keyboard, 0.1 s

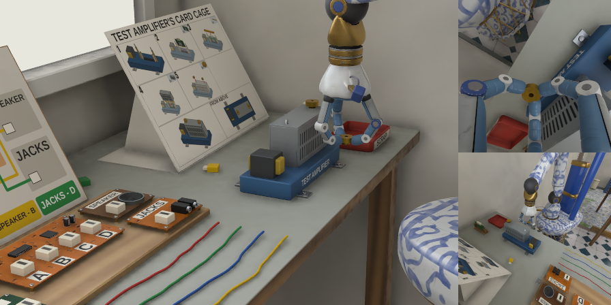R 199 430 1323, 0 100 1, -91 0 41, 18, tips 0 -22 133, 13 7 132, -12 7 132. Camera 503, -1 32 95, 100 2 0

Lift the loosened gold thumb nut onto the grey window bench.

> f16 x15
